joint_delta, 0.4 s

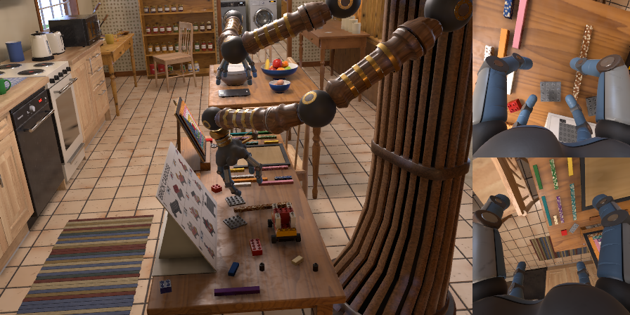R joints 29 66 79 96 -66 -102 -130, 259 -852 1074, 0 0 -100, 98 18 0, 195, tips 0 -110 179, 109 0 179, 0 109 179, -109 0 179. L joints -11 53 -76 57 71 -92 13, 524 -212 843, -37 5 -93, -56 78 27, 105, tips 0 63 179, 62 0 179, 0 -62 179, -63 0 179. Torso joints 483. Base. Camera 1150 1199 1598, -36 -85 -39, -91 41 -4

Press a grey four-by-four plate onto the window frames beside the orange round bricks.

Rt500500500i500500500m500500500r500500500 L498501495494503507498501t500499500i500500500m500500500r500500500 B500500500
